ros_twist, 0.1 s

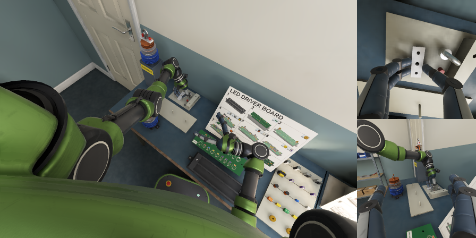R 418 -12 221, 53 85 0, 85 -53 0, 126, tips 0 -75 146, 12 74 147, -12 74 147. L 675 210 25, 0 0 -100, -20 -98 0, 22, tips 0 20 146, 12 -19 146, -12 -19 146. Camera 94 22 848, 43 15 -89, 33 -94 0

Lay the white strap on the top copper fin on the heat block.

right_twist: {linear: {x: 0.000, y: 0.000, z: 0.000}, angular: {x: 0.00, y: 0.00, z: 0.00}}
right_gripper: {position: 0.126}
right_thumb: {thumb_x: 0.000, thumb_y: 0.000, thumb_z: 0.000}
right_index: {index_x: 0.000, index_y: 0.000, index_z: 0.000}
right_middle: {middle_x: 0.000, middle_y: 0.000, middle_z: 0.000}
left_twist: {linear: {x: 0.000, y: 0.000, z: 0.000}, angular: {x: 0.00, y: 0.00, z: 0.00}}
left_gripper: {position: 0.016}
left_thumb: {thumb_x: 0.000, thumb_y: -0.051, thumb_z: 0.000}
left_index: {index_x: 0.000, index_y: 0.031, index_z: 0.000}
left_middle: {middle_x: 0.000, middle_y: 0.036, middle_z: 0.001}
